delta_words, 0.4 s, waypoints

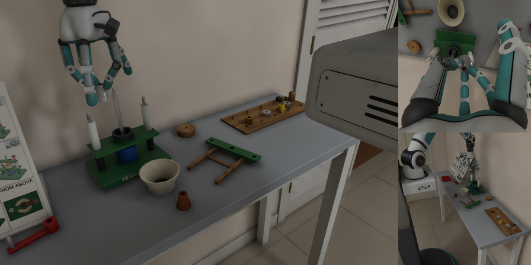R -218 187 556, 0 100 0, -99 0 14, 14, tips 0 -16 146, 90 -29 145, 9 12 147, -9 13 146, -90 -29 145. Base. Camera 1288, -2 49 87, 100 4 0

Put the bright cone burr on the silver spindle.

R right 9 up 28 away 52 ccw 4 close 14t500509495i500500500m495493495r504492495l499500499 B500500500
